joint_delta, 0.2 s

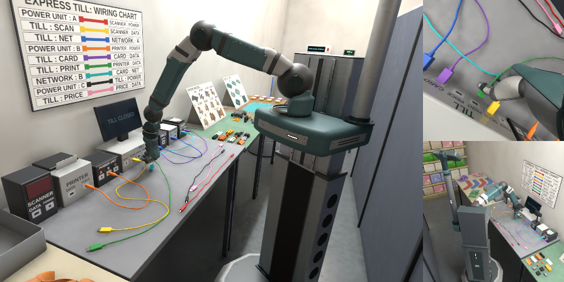R joints 47 62 90 18 -167, 441 -447 839, 39 -62 -69, -32 61 -73, 0, tips 48 48 117, 20 48 121, 5 37 70. Torso joints 752. Base. Camera 757 590 1343, -51 -78 -36, -85 53 5

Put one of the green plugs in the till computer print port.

R499499508477501500t494503500i500497498m500500500 B500500500
